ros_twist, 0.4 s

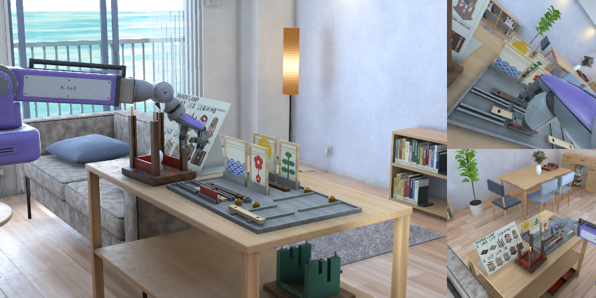R 663 -78 937, 0 0 -100, 97 -24 0, 19, tips 15 30 122, 24 65 123, 7 65 123, -8 31 78, -18 32 70. Base. Camera -449 -1935 1399, 54 82 -21, 83 -55 -1

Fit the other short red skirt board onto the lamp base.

twist: {linear: {x: -0.012, y: -0.151, z: -0.127}, angular: {x: 0.00, y: 0.00, z: 0.48}}
gripper: {position: 0.019}
thumb: {thumb_x: 0.000, thumb_y: 0.000, thumb_z: 0.000}
index: {index_x: 0.000, index_y: 0.000, index_z: 0.000}
middle: {middle_x: 0.000, middle_y: 0.000, middle_z: 0.000}
ring: {ring_x: 0.000, ring_y: 0.000, ring_z: 0.000}
little: {little_x: 0.000, little_y: 0.000, little_z: 0.000}
cmd_vel: {linear: {x: 0.000, y: 0.000}, angular: {z: 0.000}}
